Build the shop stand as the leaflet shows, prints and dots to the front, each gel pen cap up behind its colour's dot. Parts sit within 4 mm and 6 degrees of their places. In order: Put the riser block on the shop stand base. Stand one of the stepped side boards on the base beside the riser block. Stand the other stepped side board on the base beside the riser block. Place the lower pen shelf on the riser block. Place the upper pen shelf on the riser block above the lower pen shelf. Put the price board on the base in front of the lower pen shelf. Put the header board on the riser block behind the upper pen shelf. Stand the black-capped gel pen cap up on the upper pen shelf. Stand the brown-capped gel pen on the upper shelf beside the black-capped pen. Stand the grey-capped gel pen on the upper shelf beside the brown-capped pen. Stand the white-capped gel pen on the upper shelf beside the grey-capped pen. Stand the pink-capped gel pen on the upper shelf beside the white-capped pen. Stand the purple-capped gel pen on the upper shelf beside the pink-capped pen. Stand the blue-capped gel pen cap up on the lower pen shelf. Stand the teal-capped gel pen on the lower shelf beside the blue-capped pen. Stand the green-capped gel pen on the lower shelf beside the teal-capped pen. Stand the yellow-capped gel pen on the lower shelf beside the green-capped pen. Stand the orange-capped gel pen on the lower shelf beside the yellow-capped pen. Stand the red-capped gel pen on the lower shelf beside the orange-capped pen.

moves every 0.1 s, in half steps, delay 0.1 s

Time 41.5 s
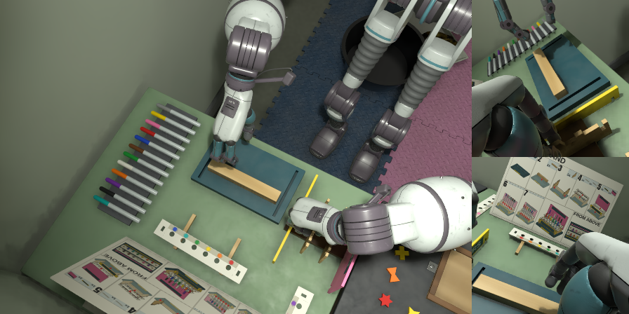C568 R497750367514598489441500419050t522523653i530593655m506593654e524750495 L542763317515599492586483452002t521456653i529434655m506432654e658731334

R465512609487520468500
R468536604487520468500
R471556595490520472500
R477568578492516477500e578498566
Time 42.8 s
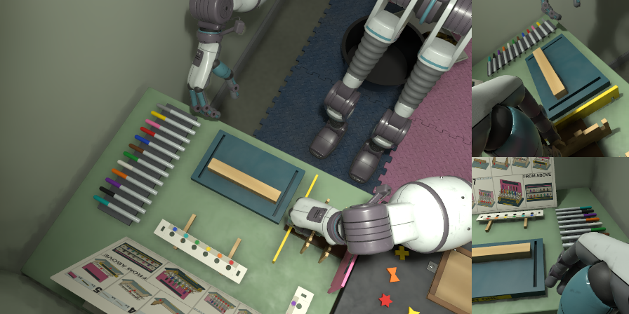C568 R488767403543584468425513435050t522523653i530593655m506593654e549748527 L542763317515599492586483452002t521456653i529434656m506433654e658731334

L501472502
L497458505e490494494
L493452512e484496496
L481454528502500501500
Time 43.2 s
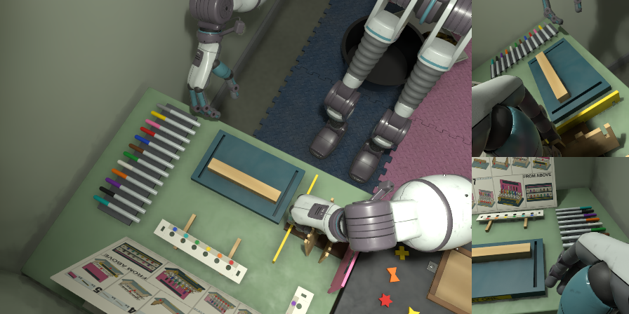C568 R488767403543584468425513435050t522523653i530593655m506593654e549748527 L541758317515599492586483452001t521455653i529434655m506432654e657730333

L471456545503500503500
L459456563505500505500
L450450575506500507500
L443450581506500509500
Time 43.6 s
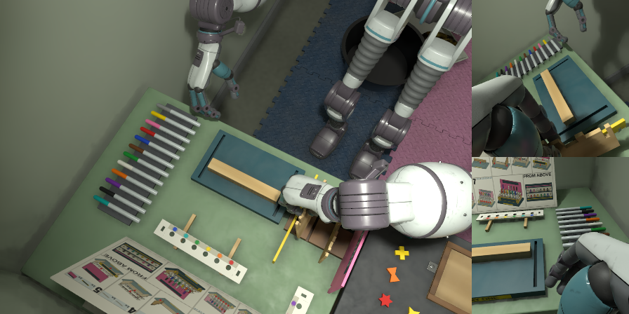C568 R488767403543584468425513435050t522523653i530593655m506593654e549748527 L536749325512599494586486452001t521455653i529434655m506432654e652731334

L440452586506500509500
L431460583505500509500
L422470579502500508500
L412484573500500508500t502489497i500509496m500504498
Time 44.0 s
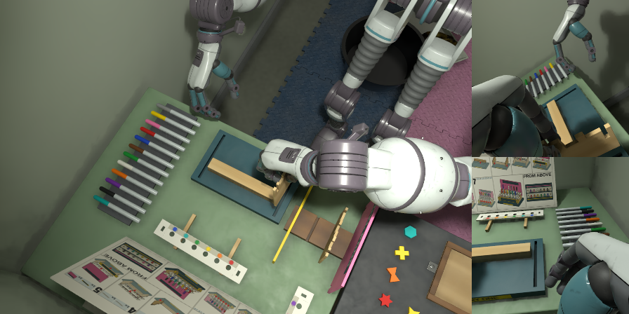C568 R488767403543584468425513435050t522523653i530593655m506593654e549748527 L522739344506600498587494451001t521455653i529434655m506432654e641732337

L406496568498500509500e438482500
L402510559498502509500e446460475
L401520549496502507500e444464484
L401528541494500508500e436484515
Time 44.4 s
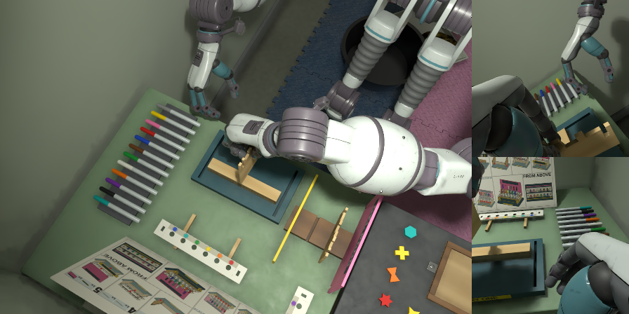C568 R488767403543584468425513435050t522523653i530593655m506593654e549748527 L502739358502600496587497451001t521455653i530434655m506432654e627728338

L403532540494500510500e435498534
L414530535494500510500
L431532529496500507500
L451532517
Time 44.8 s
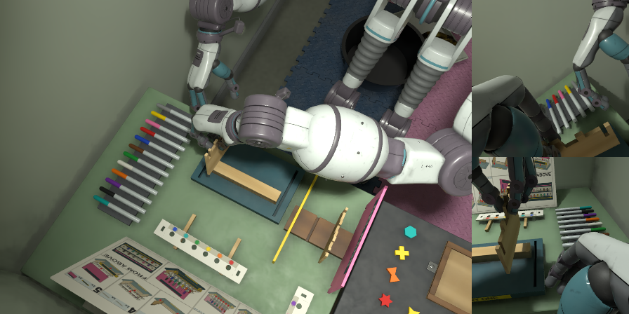C568 R488767403543584468425513435050t522523653i530593655m506593654e549748527 L484745366497600493587499451001t521455653i530434655m506432654e613726342

L468536511497500505500
L483538505
L492538502
L496524499
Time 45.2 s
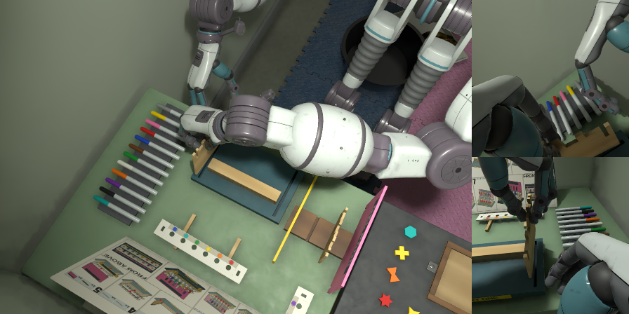C568 R488767403543584468425513435050t522523653i530593655m506593654e549748527 L478752368495600491587500451001t521455653i530434655m506432654e609727346

hold
L500500500
hold
hold
L504500499501496502500
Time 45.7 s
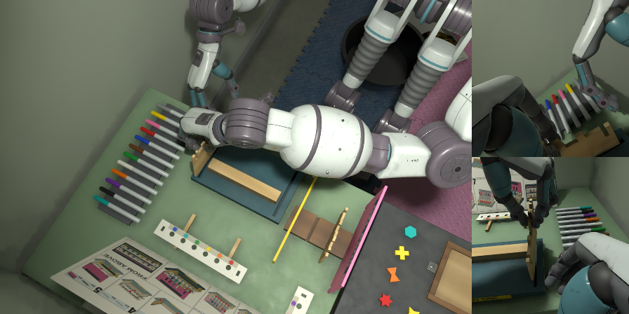C568 R488767403543584468425513435050t522523653i530593655m506593654e549748527 L477754368495599491587500451001t521455653i530434655m506432654e609727347

L506500500501492504500
L506508500501492504500
L502514499501494502500
L500514500
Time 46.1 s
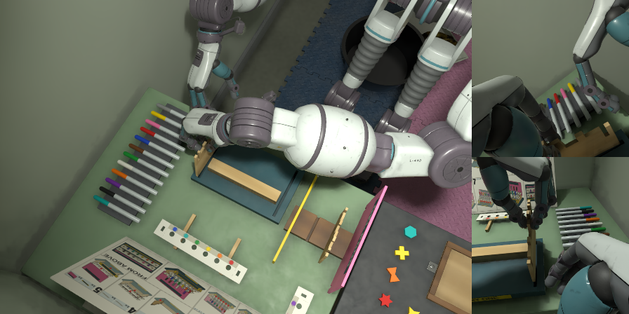C568 R488767403543584468425513435050t522523653i530593655m506593654e549748527 L478755368493599491589502455001t521455653i530434655m506432654e611729348

L500510500
L500508500
L501508498
L504504499
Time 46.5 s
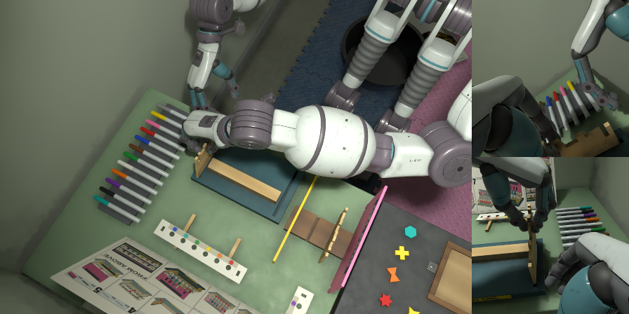C568 R488767403543584468425513435050t522523653i530593655m506593654e549748527 L478757368493599491589502455001t521455653i530434655m506432654e612730349

L505502497
L505500497m501505497
L505502497
L501502502
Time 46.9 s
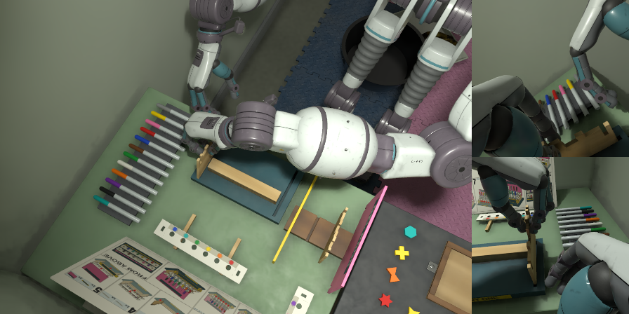C568 R488767403543584468425513435050t522523653i530593655m506593654e549748527 L479758367493599491589502455001t521455653i530434655m506432654e613731349

L496502507
hold
hold
hold
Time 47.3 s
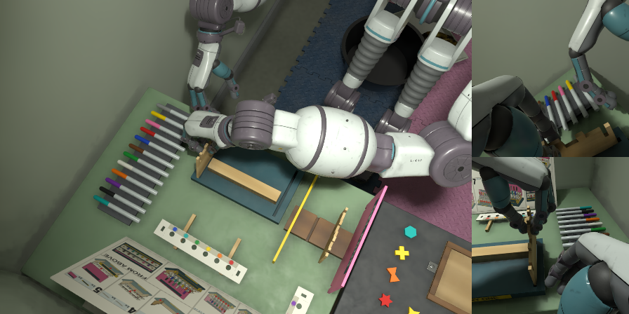C568 R488767403543584468425513435050t522523653i530593655m506593654e549748527 L479758368493599491589502455001t521455653i530434655m506432654e613731349

L500502500
L501504502503500497500
L501508504509500494500
L499508502510500491500
L497508497511500493500
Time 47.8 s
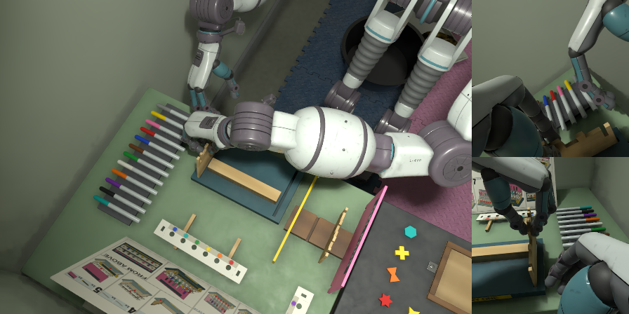C568 R488767403543584468425513435050t522523653i530593655m506593654e549748527 L479759368495600493589502455001t521455653i530434655m506432654e612731349

L494508493511500493500
L495508491511500495500
L496508493509500495500
L497508495
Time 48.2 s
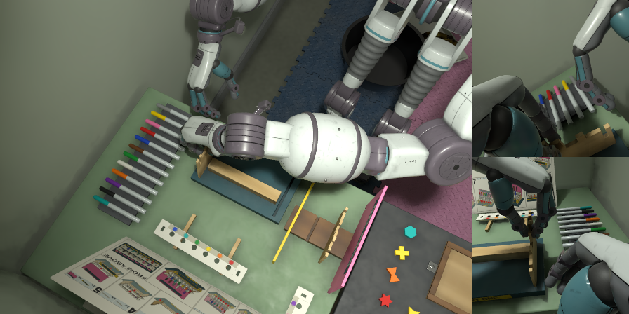C568 R488767403543584468425513435050t522523653i530593655m506593654e549748527 L478761368500600501589500455001t521455653i530434655m506432653e609729350

L497506497500500500500
L499506498
L501506498498500501500
L500504500498500501500
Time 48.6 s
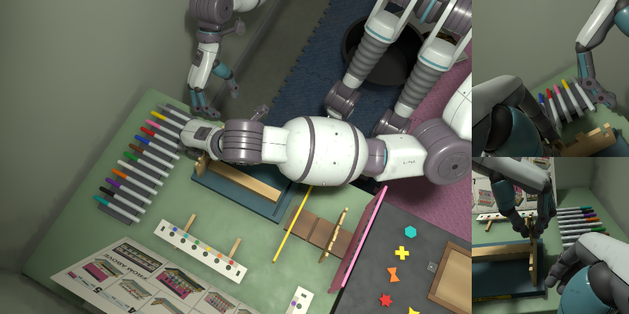C568 R488767403543584468425513435050t522523653i530593655m506593654e549748527 L478762367501600503589500455001t521455653i530434655m506432653e609729350

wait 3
Lt501494498i500505498m500502499
Lt500499500i500501500m500501500
Lt500501500i500499500m500499500
hold
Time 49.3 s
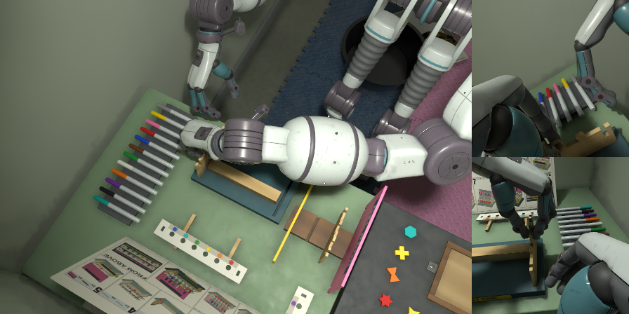C568 R488767403543584468425513435050t522523653i530593655m506593654e549748527 L478763367501600502589500455004t521457653i530433655m506432654e609729350

Lt500501500i500499500m500499500
Li500499500m500498500
Lt500504500i500495500m500495500
L500498500t500507499i500489499m500491500
L500488500t501510500i500487500m500489501
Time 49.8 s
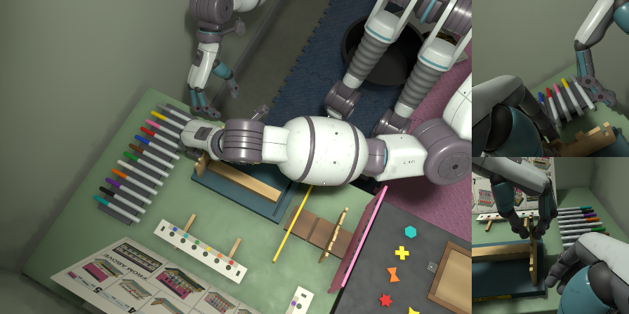C568 R488767403543584468425513435050t522523653i530593655m506593654e549748527 L478763367501600502589500455010t521459653i530429655m506428654e609729350

L500474500t501510500i500487500m500489501
L502458499t500506500
L507450496t500502500
L521454486498500501500i500499500
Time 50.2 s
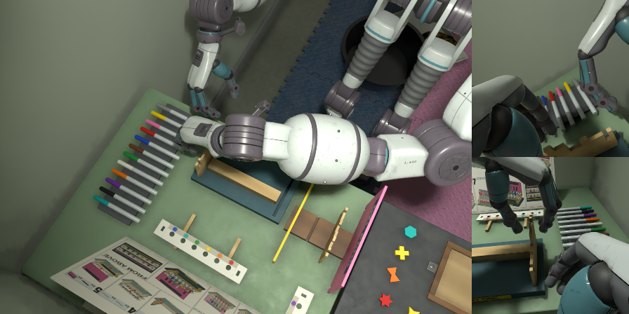C568 R488767403543584468425513435050t522523653i530593655m506593654e549748527 L478758367501600502589500455033t521469653i530416655m506416655e608728349

L539466477496502499500
L561478463495502497500
L575484453495502495500
L585500444493500489500
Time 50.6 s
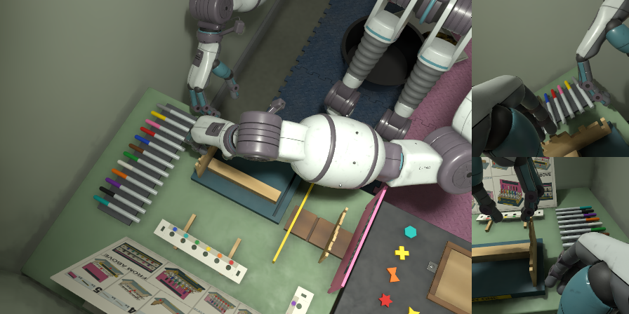C568 R488767403543584468425513435050t522523653i530593655m506593654e549748527 L487750361501600499589498454034t521469653i530415655m506415655e613727344

L585518440489500482500
L583534437489500476500
L580540435489498474500
L582538435491498475500
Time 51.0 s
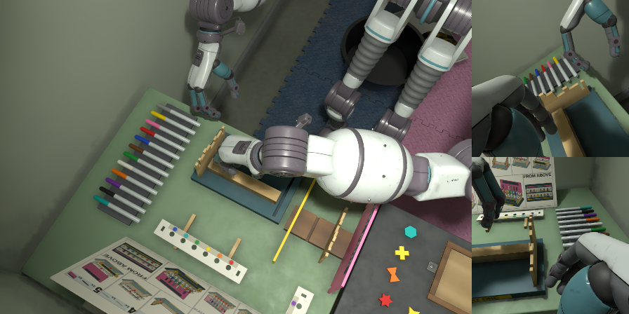C568 R488767403543584468425513435050t522523653i530593655m506593654e549748527 L504754349513599492588485455034t521469653i530415655m506415655e625726336

L585526432492498477500
L587508431493500483500
L589494431495500489500
L589480431499502496500
